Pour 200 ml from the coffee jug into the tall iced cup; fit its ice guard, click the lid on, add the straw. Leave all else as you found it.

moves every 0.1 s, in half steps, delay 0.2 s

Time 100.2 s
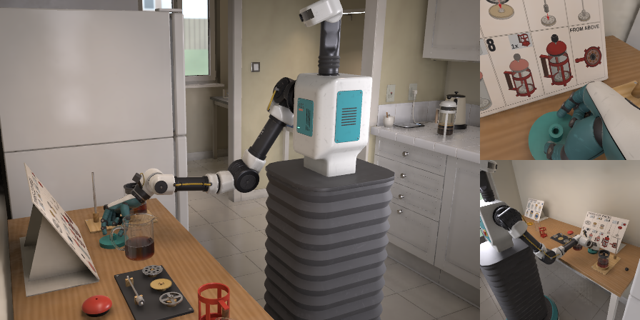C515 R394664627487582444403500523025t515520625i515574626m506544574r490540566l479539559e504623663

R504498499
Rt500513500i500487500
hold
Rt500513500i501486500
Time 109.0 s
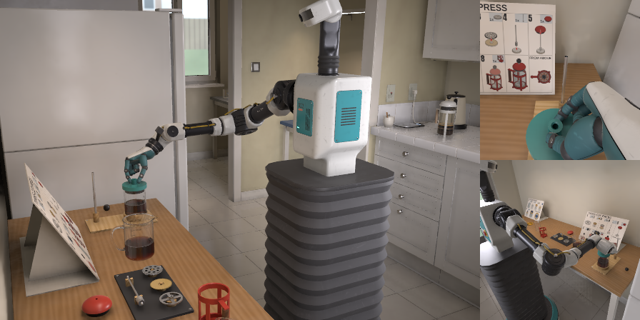C515 R403633680500582443401493490007t518531624i517561625m507545563r490543556l478542551e506586727

Rt499499500i499501500
Rt499497500i499503500
Rt499495500i499504500
Rt498493500i498506499m500499505r500498504l500498504
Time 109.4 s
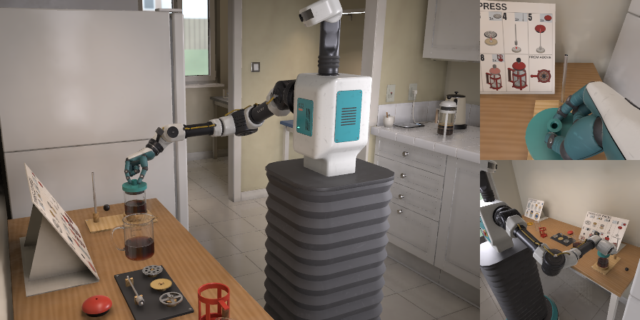C515 R403634680500582443401493490010t518530624i518563626m507545563r490543556l478542551e506586727

Rt498495500m500498507l500499503
Rm500498507r500498507l501498506
R502496499t498499500i499501500m500500506r500500504
R501482497m500500504r500500504l500500503
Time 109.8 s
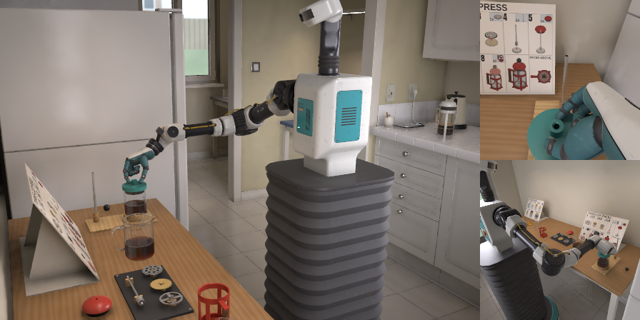C515 R403633680500582443401493490018t517524624i516569625m507544568r490541559l478540554e506586727

R501468497t498499501l500500502
R501456497m500500502r500500502l500500502
R504452499
R504456499t500501500r500499501
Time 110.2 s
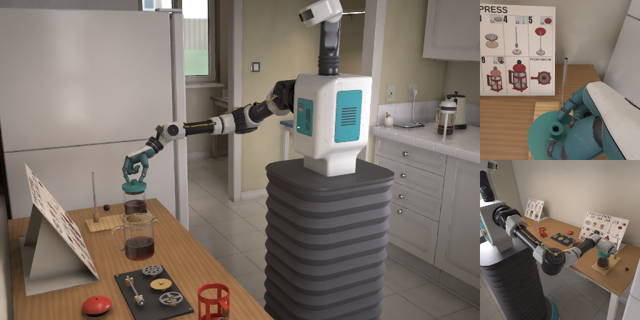C515 R403630680500582443401493490019t515523624i515570625m507543573r490541564l478539558e506582729

R503466497r500499501
R501480497
R501490497
hold
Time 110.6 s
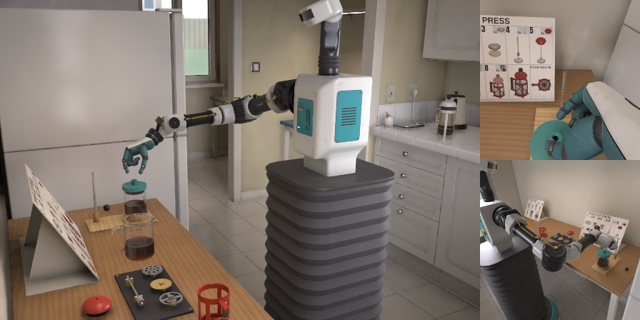C515 R403622680500583443401493490019t515523625i515570625m507543574r490540566l478539559e505574731

hold
hold
Rt500499500i500501501
Rt500492501i500510502m499500509
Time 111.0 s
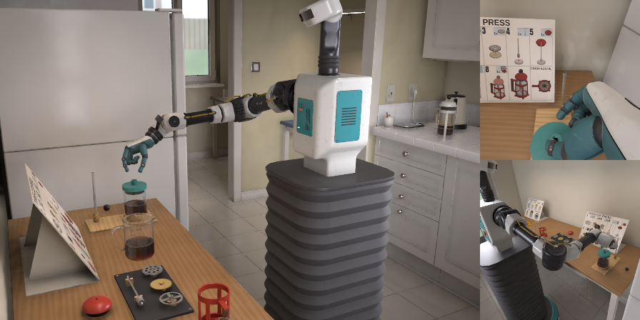C515 R403622680500582443401493490019t515523625i515570625m507543574r490540566l479539559e505574731

Rt500479501i503522501m498513533
Rt501474500i506529499m497537547
Rt500474497i506523497m500554537
Rt500483497i506512497m502548516
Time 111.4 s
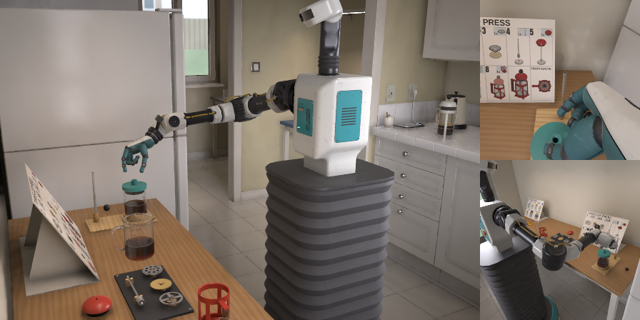C515 R403622680500582443401493490044t515509626i517587627m505548599r490540566l479539559e505574731

Ri503504499m502528502
Rm501512499
hold
hold
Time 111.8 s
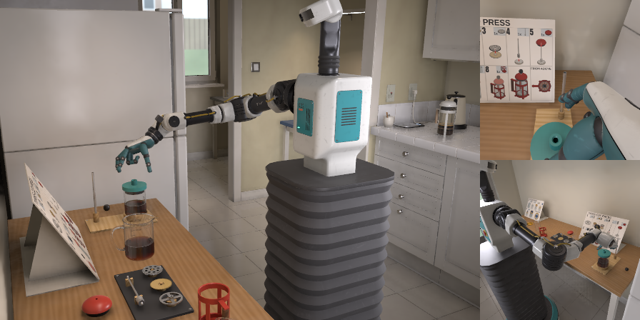C515 R403622680500582443401493490096t515488623i523603625m506604625r490540566l479539559e505574731

R488482492510496503500t500512502i500488501m500487501
R470468484519494505500
R456458477528492506500t500514501i500488500m500488500
R448460473531490507500t500510500i500490500m500489500
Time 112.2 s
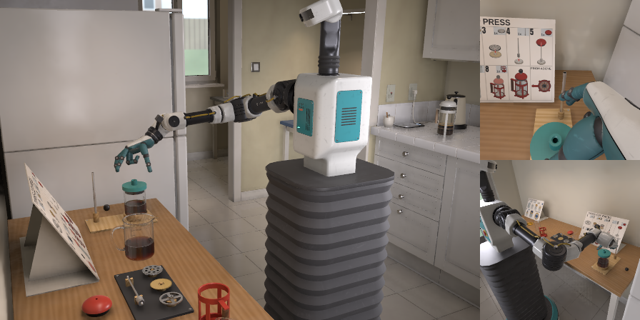C515 R401620679500585447401492488089t515494624i523597626m506599626r490540566l479539559e503580728

R443468471533490506500t500509500i500489500m500488500
R441478470533490506500t500510500i500490500m500488500
R440488468533488506500t500510500i501490500m500488500
R440494468533488508500t500509500i501488500m500487500
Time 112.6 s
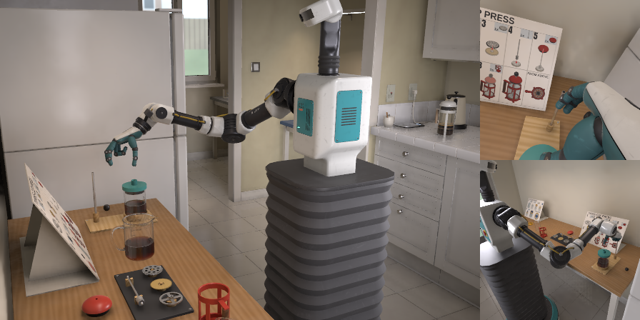C515 R390614676499594465402492480061t515508625i523583626m506583626r490540566l479539559e489594707

R440500468533490508500t500509500i500487500m500488500
R441500472533490508500t500510499i500493499m500494499
R449500475531490507500t500501499
R462500481524492506500t501507498i499494499m500494498r500500499l500500499
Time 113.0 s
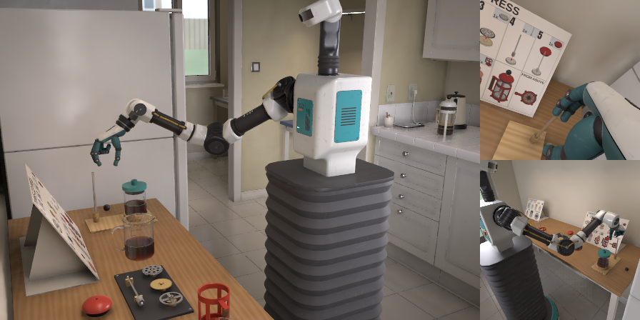C515 R377614670497599486405493470034t515520625i524568626m506568626r490540566l479539559e476593683

R481500490515496505500t500504500i500498500m500499500r500501500l501500500
R495498498t500503501m500500501
Rt500502501r500500501l500500501
Rt500507498i499497499m500496499r500500499l500500499
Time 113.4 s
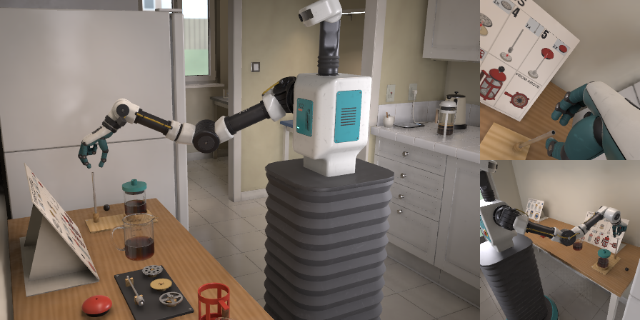C515 R370614667494600500407495465024t515526624i524564625m506565625r490540566l479539559e472590674

Rt500502500i500501501m501500500r500499500l500499500
Rm500501500l500499500
Ri500502501r500500501l500500501
R501504502t500499500
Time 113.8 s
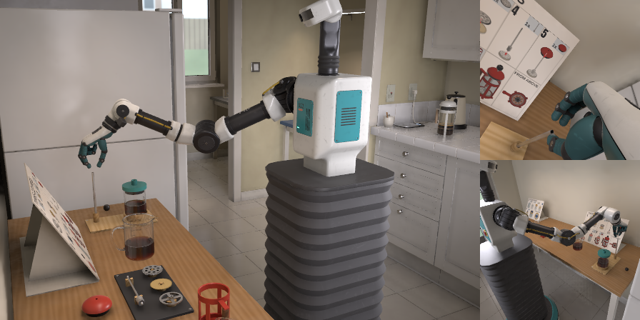C515 R370614667494600500407494465020t515530624i523565625m507564625r490540566l479539559e472590674

R499518507
R497528510
R499530507
R501526502498500501500
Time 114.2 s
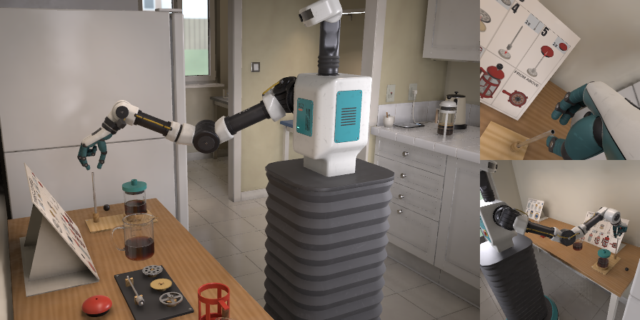C515 R369617668494600500407494465023t515528624i523566626m506566625r490540566l479539560e472590674

R504524499
R504518499
hold
R504498499
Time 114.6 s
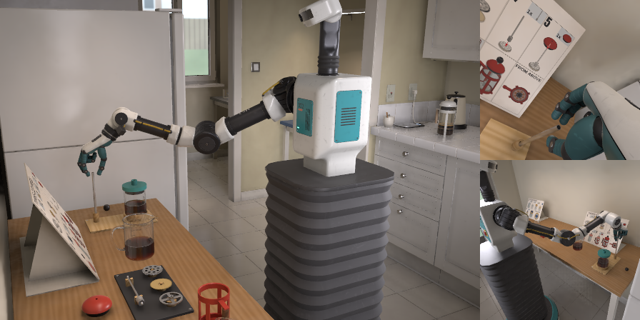C515 R369623669494600499407494465023t515528624i523566626m506566625r490540566l479539560e472591674

hold
Rt500505500i500494499m500495500
hold
Ri500494500m500495500
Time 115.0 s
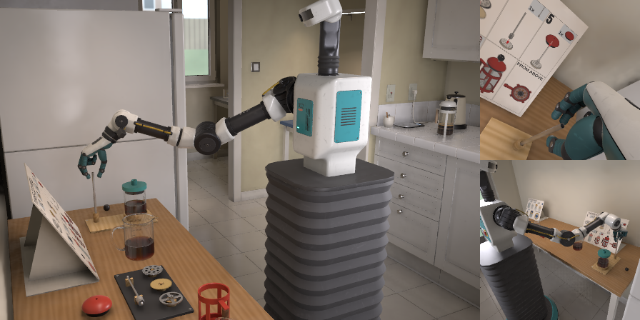C515 R369624669494600499407494465023t515528624i523566626m506566625r490540566l479539560e472591674

Rt500504500i500496500m500495500
Rt500504500i500496500m500495500
Rt500504500i500495500m500495500
Rt500504500i500495500m500495500
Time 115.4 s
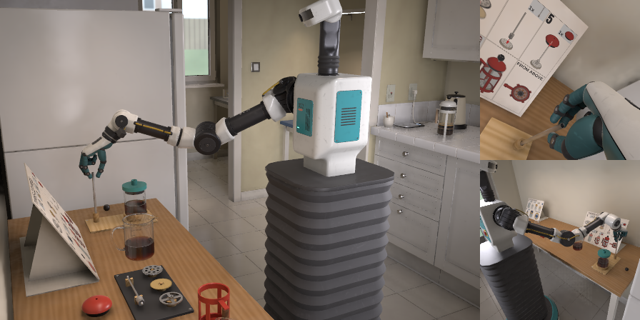C515 R369624669494600499407494465010t515534624i523558625m506559625r490540566l479539560e472591674

Rt500504500i500495500m500495500
Rt500504500i500496500m500495500
Rt500503499i500499499m500499499r500500499l500500499
Rm500499498r500500497l500500498
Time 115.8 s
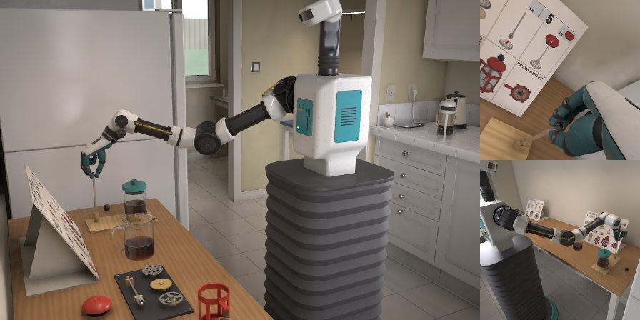C515 R369624669494600499407494465001t516538625i524553626m506553626r490540566l479539560e472591674

Rl501500497
Rt500505499i499497500m500496499r500500497
Rl500501498
hold
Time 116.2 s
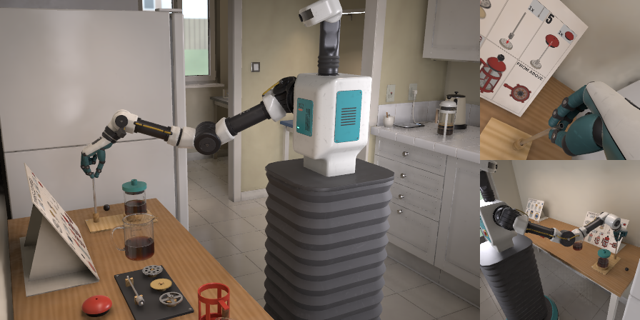C515 R369624669494600499407494465000t516538624i524553625m506554625r490540564l479539558e472591674

Rr499501499l500501499
hold
hold
R504496500
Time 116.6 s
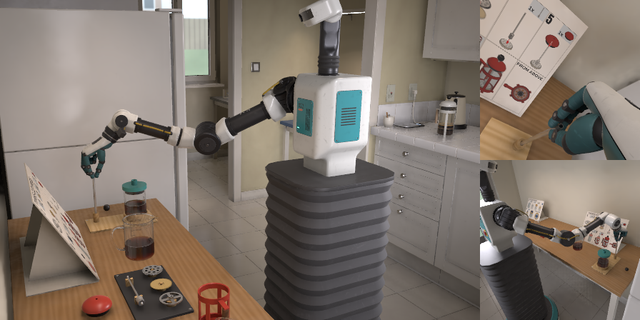C515 R369624669494600499407494465000t516538625i523552626m506553626r490541562l479540556e472591674

hold
hold
hold
R504476499
